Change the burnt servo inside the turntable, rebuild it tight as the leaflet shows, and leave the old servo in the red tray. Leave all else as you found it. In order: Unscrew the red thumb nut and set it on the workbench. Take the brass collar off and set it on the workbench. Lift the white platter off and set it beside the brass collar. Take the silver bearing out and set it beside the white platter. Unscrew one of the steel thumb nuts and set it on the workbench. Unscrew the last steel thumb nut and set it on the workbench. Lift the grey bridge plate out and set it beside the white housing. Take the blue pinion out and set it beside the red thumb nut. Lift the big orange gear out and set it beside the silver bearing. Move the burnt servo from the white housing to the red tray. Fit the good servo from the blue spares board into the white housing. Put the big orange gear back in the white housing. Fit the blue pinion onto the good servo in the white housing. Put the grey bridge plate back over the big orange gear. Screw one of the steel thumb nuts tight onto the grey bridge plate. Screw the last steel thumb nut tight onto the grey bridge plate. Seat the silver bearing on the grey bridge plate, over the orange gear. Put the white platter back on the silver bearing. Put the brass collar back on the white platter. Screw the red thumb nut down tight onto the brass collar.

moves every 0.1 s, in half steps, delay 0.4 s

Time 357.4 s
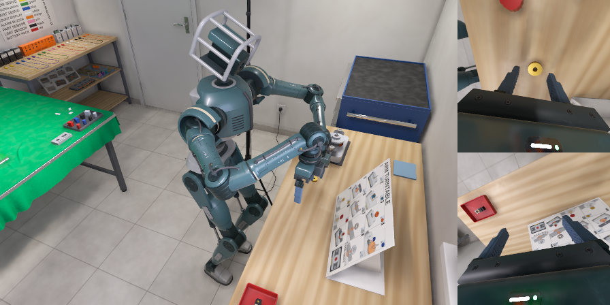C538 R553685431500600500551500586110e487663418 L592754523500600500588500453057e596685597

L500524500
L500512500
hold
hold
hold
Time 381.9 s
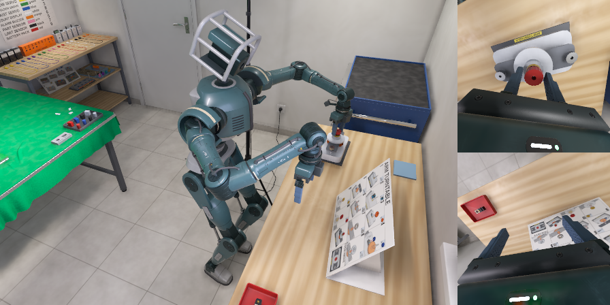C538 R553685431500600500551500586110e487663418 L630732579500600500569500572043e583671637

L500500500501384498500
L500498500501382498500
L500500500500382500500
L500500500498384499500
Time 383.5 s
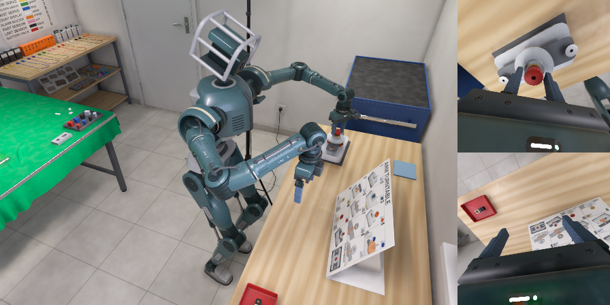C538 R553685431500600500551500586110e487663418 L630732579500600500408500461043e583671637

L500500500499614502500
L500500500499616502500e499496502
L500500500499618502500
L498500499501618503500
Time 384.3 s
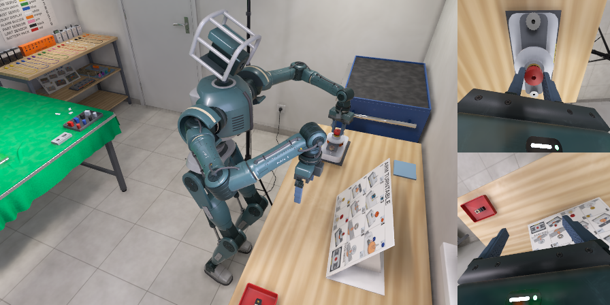C538 R553685431500600500551500586110e487663418 L630732579501600500441501581034e582671637

L500500500503618504500
L500500500501616503500
L500500500501618503500
L500500500501618503500e500496500
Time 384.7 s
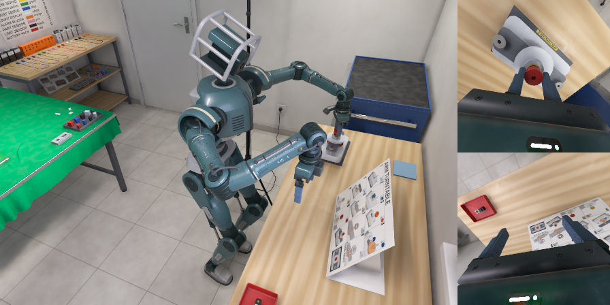C538 R553685431500600500551500586110e487663418 L630732579501600499525501597034e582671637

L500500500499616502500
L500500500499616502500
L500500500499618502500
L500500500501618503500
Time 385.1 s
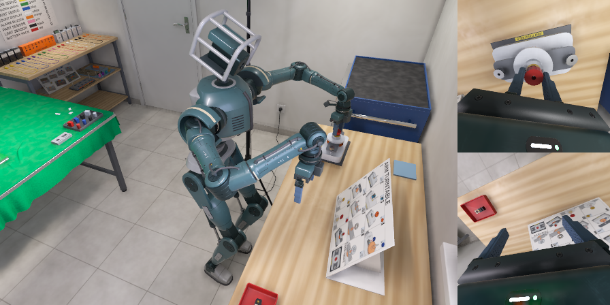C538 R553685431500600500551500586110e487663418 L630732579500600500591500542034e583671637

L500500500501618503500e504492497
L500500500501618503500
L500500500501618503500
L500500500501618503500
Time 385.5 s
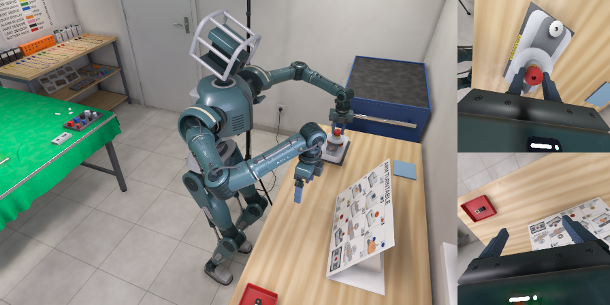C538 R553685431500600500551500586110e487663418 L630732579501600500590499457034e582671637

L500500500501618503500
L500500500501618503500
L500500500502618501500
L500500500502610501500
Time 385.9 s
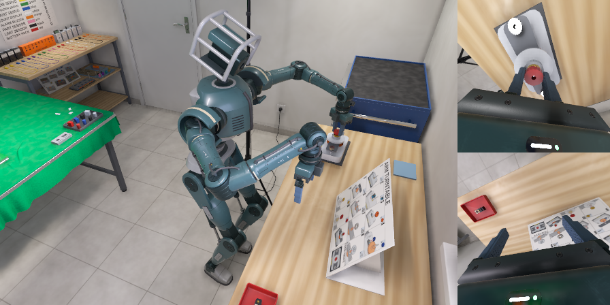C538 R553685431500600500551500586110e487663418 L630732579501600499524499403034e582670637

L500500500502568501500e504492495
hold
hold
hold
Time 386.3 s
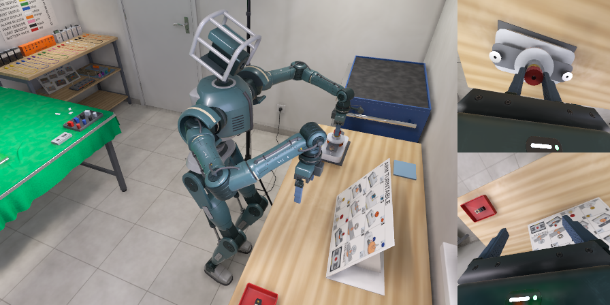C538 R553685431500600500551500586110e487663418 L630732579500600499450500413034e583671637

L500500500500490500514
L500500500500472500509
L500500500502436501500
L500500500503402499500
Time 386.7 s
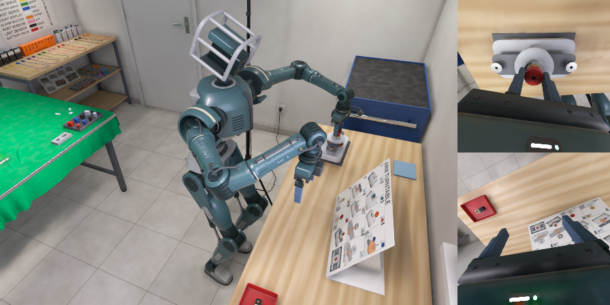C538 R553685431500600500551500586110e487663418 L630732579500600500434500425034e583670637

L500500500501386498500
L499500502501382498500
L499500502500382500500
L500500500500384500500
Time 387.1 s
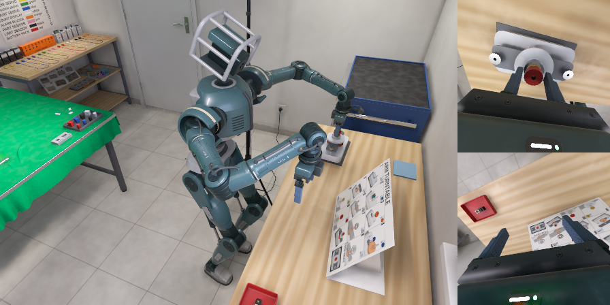C538 R553685431500600500551500586110e487663418 L630732579500600500473500404043e583670637

L500500500501382498500e500498500
L500500500501382498500
L500500500500382500500
L500502500500382500500
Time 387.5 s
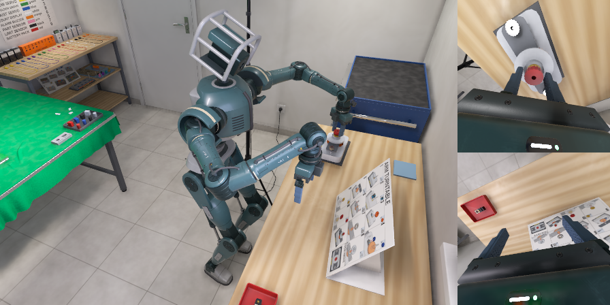C538 R553685431500600500551500586110e487663418 L630732579500600500557500418043e583671637

L500500500500384500500e504494497
L500500500501382498500
L500498500501384498500
L498500499500384500500
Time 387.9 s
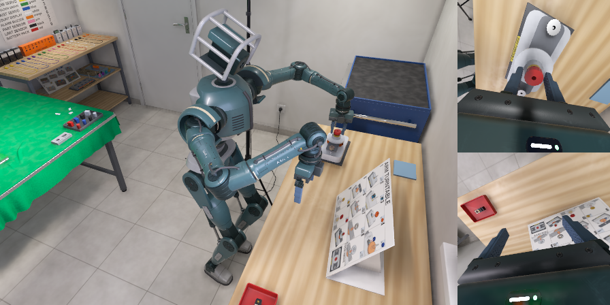C538 R553685431500600500551500586110e487662418 L630732579500600500600500492043e583671637

L500500500500384500500
L500500500500384500500
L500500500501384498500
L500500500501382498500e500498500
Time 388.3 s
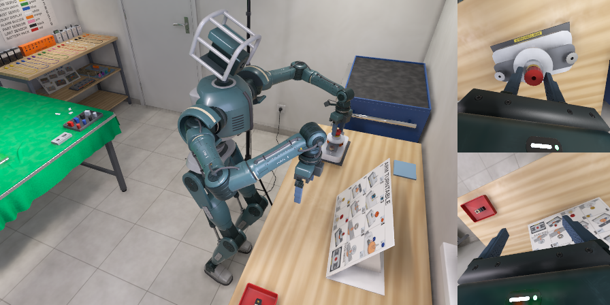C538 R553685431500600500551500586110e487663418 L630732579500600500577500564043e583671637

L500500500500382500500
L500500500500384500500
L500502500501384498500
L500500500501384498500e499498502
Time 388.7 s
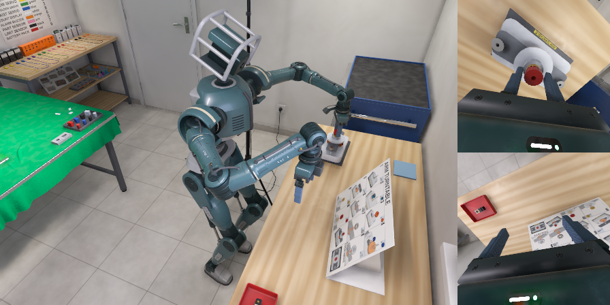C538 R553685431500600500551500586110e487663418 L630732579500600500488500599043e583671637

L500500500501382498500
L500498500501382498500
L500500500500384500500
L500500500499392497500e499498502
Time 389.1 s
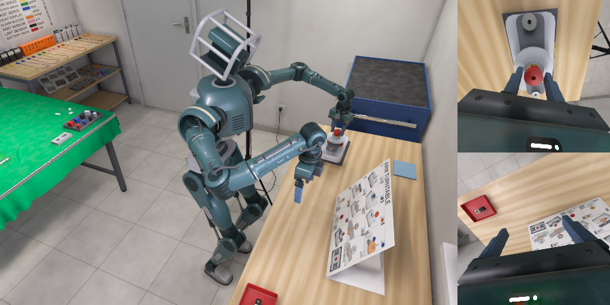C538 R553685431500600500551500586110e487663418 L630732579500600500416500555043e583671637

L500500500501432498500
L500500500500474500500
hold
hold
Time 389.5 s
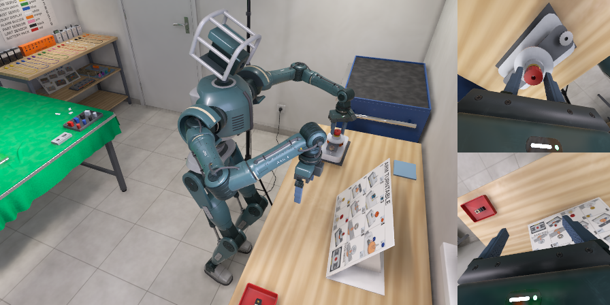C538 R553685431500600500551500586110e487663418 L630732579500600500404500472043e583672637

L500500500500512500480
L500500500500528500500
L500500500500564500500
L500500500499598502500
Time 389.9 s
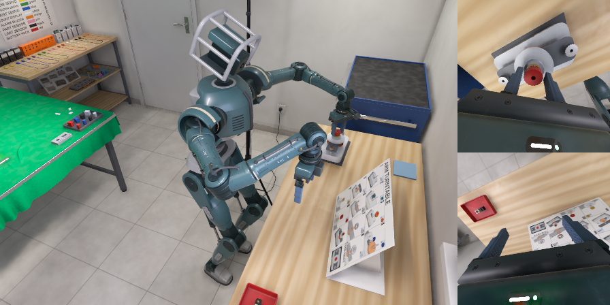C538 R553685431500600500551500586110e487663418 L630732579500600500408500461043e583671637

L500500500499614502500
L500500500499618502500e499496502
L498500499499618502500
L498500499501616503500
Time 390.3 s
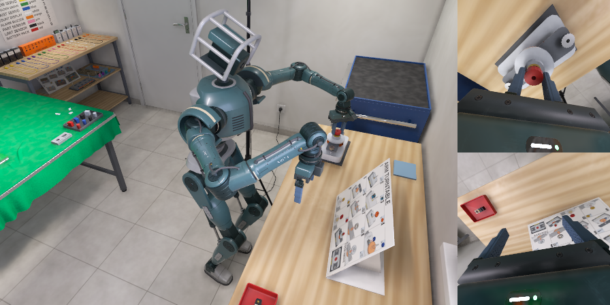C538 R553685431500600500551500586110e487663418 L630732579500600500400500506035e583672637

L498500499501618503500
L498500499501618503500e504494495
L498500499501616503500
L498500499501616503500
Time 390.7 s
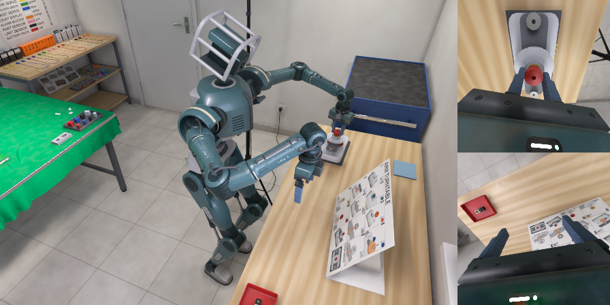C538 R553685431500600500551500586110e487663418 L630732579501600500441501581034e582671637

L498500499503618504500
L498500499503618504500
L500500500501618503500
L500500500499616502500e500496500
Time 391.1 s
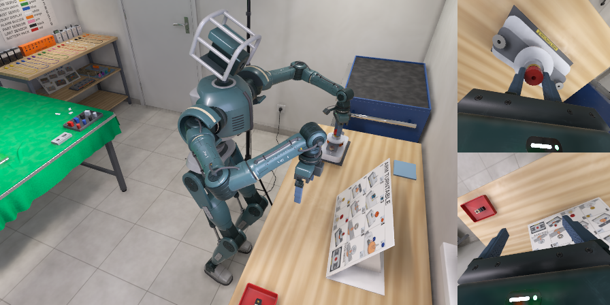C538 R553685431500600500551500586110e487663418 L630732579501600499525501597034e582671637

L500500500499616502500
L500500500501618503500
L500500500501618503500
L500500500501616503500
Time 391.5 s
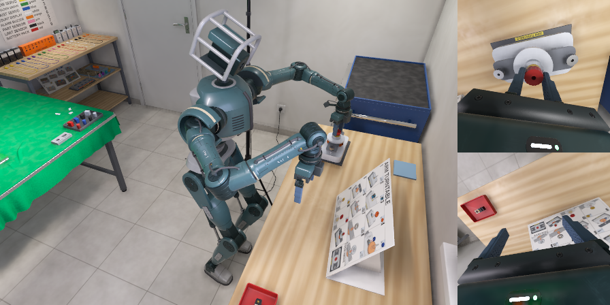C538 R553685431500600500551500586110e487663418 L630732579500600500591500542034e583671637

L500500500501618503500e504492497
L500500500501618503500
L500500500501616503500
L500500500501618503500
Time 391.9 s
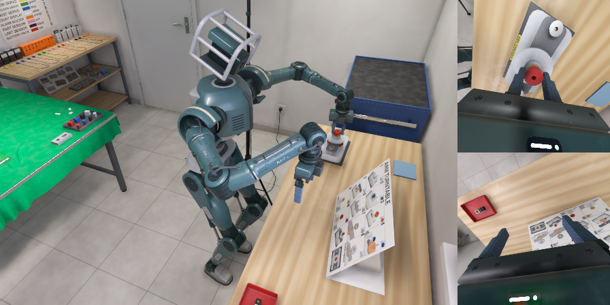C538 R553685431500600500551500586110e487662418 L630732579501600500590499457034e582671637

L500500500501618503500
L500500500501616503500
L500500500502616501500
L500500500502610501500
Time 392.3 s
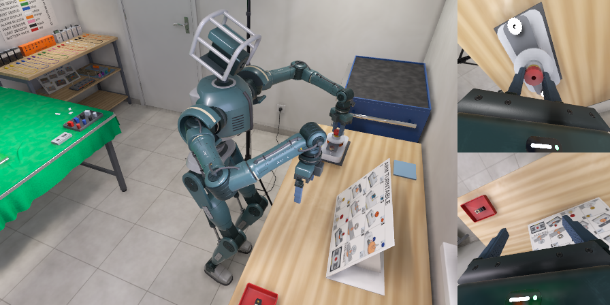C538 R553685431500600500551500586110e487663418 L630732579501600499523499403034e582670637

L500500500502570501500
hold
hold
hold
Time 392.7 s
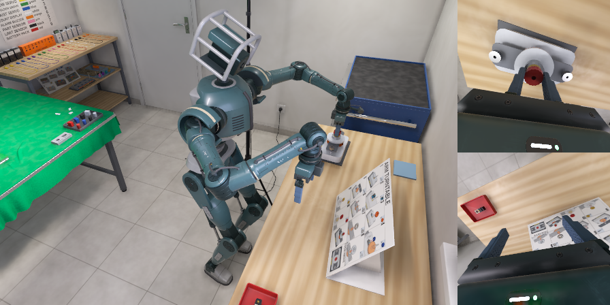C538 R553685431500600500551500586110e487663418 L630733579500600500441500419034e583671637

L500500500502490501514e504490497
L500500500500472500509
L500500500501438498500
L499500502502408501500
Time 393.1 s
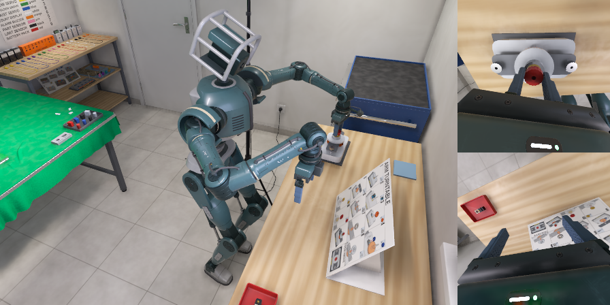C538 R553685431500600500551500586110e487663418 L630733579500600500433500425034e583671637

L500500500502394501500
L500500500501390498500
L500500500501390498500
L500500500501392498500
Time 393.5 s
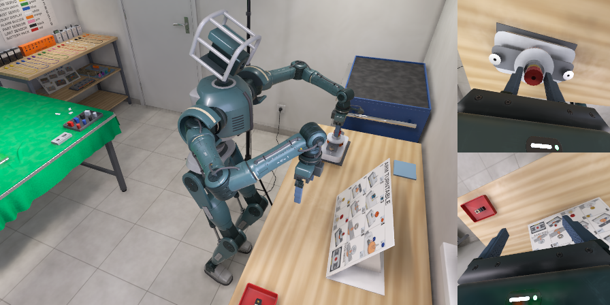C538 R553685431500600500551500586110e487663418 L630733579500600500471500404043e583670637

L500500500501390498500
L500500500500390500500e499494502
L500500500500390500500
L500500500501390498500
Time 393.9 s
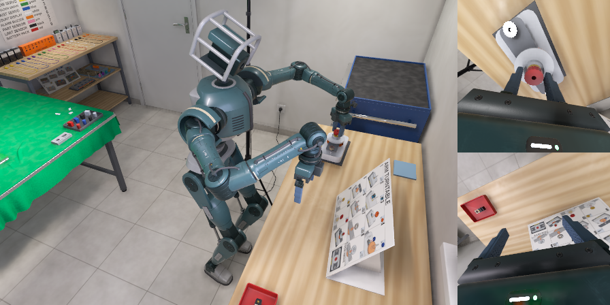C538 R553685431500600500551500586110e487663418 L630733579500600500542500409043e583671637

L500502500501392498500
L500500500500390500500
L500500500500392500500
L500500500500390500500
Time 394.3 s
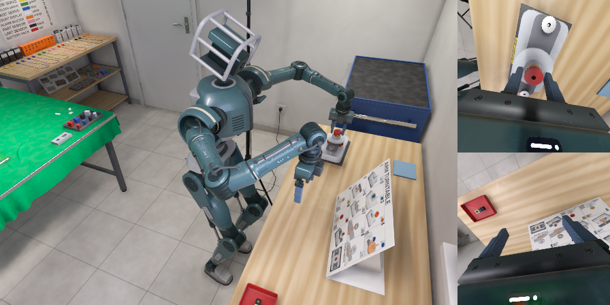C538 R553685431500600500551500586110e487663418 L630733579500600500598500480043e583671637

L500498500501390498500e499496502
L500500500501390498500
L500500500501388498500
L499500502500390500500
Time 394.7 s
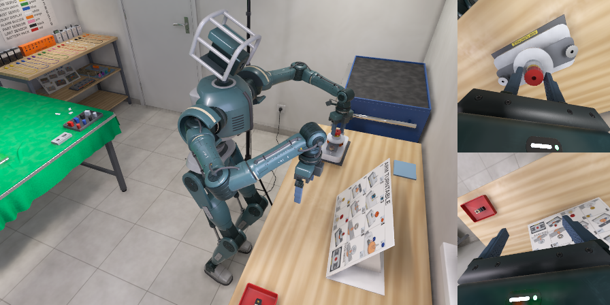C538 R553685431500600500551500586110e487663418 L630733579500600500581500558043e583671637

L500500500500390500500
L500500500501392498500e499496502
L500500500501392498500
L500500500498390499500
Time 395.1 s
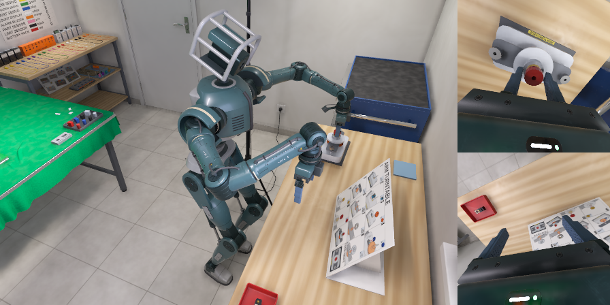C538 R553685431500600500551500586110e487663418 L630732579500600500511500599043e583671637

L500500500500390500500
L500500500501390498500
L500500500501390498500e499496502
L500500500501398498500
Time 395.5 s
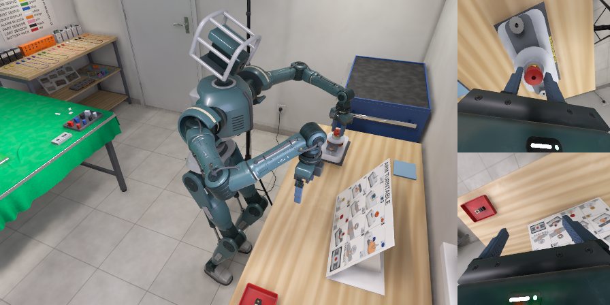C538 R553685431500600500551500586110e487663418 L630732579500600500443500582043e583671637

L500500500500438500500
L500500500500478500500
L500500500
hold
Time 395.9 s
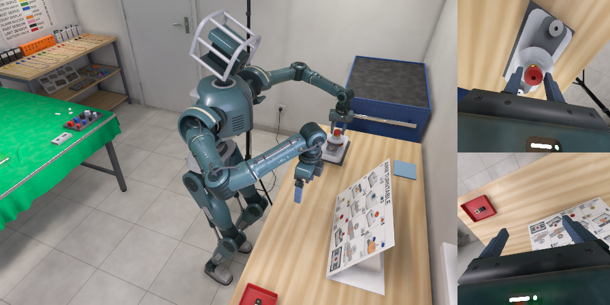C538 R553685431500600500551500586110e487663418 L630732579500600500400500504043e583671637

L500500500500504500480
L500500500500512500500
L500500500500526500500
L500500500499560502500
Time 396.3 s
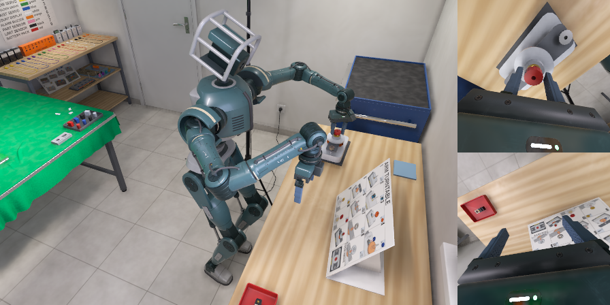C538 R553685431500600500551500586110e487663418 L630733579500600500400500495043e583671637

L500500500499592502500
L500500500499608502500
L500500500499610502500e499494502
L500500500501608503500
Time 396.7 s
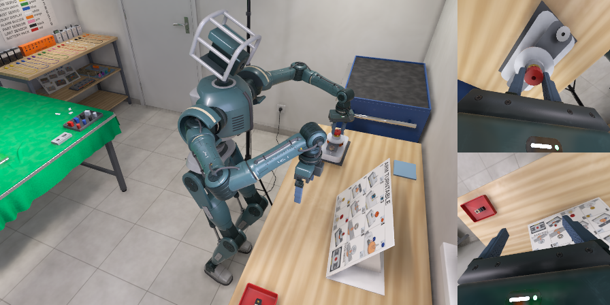C538 R553685431500600500551500586110e487663418 L630733579500600500402500518034e583672637

L500500500501610503500
L500500500501610503500
L500500500501608503500
L500500500501608503500
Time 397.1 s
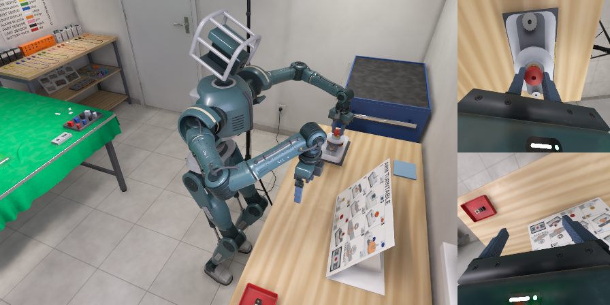C538 R553685431500600500551500586110e487663418 L630733579501600500446501584034e582671637

L500500500503610504500e504494495
L500500500501608503500
L500500500502610501500
L500500500502610501500
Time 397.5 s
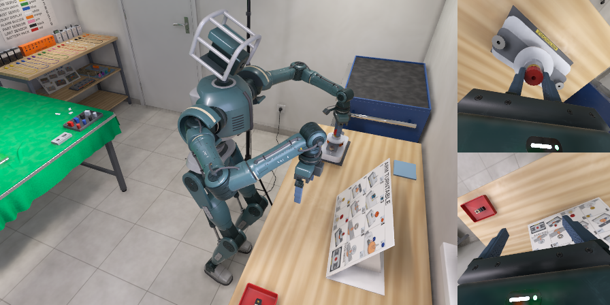C538 R553685431500600500551500586110e487663418 L630733579501600499525501597034e582671637

L500500500502610501500
L500500500502612501500
L500500500499612502500
L500500500499612502500e499494502
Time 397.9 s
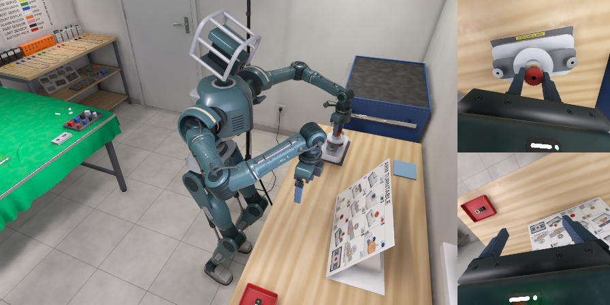C538 R553685431500600500551500586110e487663418 L630733579500600500588500548034e583671637

L500500500499612502500
L500500500499612502500
L500500500500614500500
L500500500502614501500
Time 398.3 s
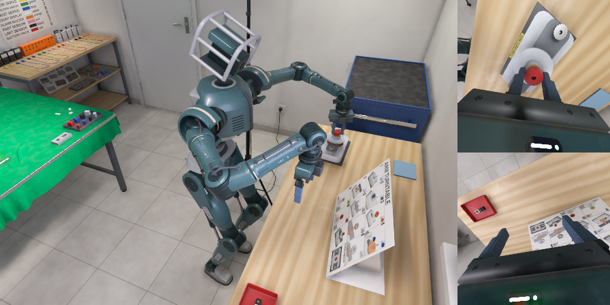C538 R553685431500600500551500586110e487663418 L630733579500600500595500468034e583671637

L498500499501616503500
L498500499499616502500e504494497
L500500500500608500500
L500500500500568500500
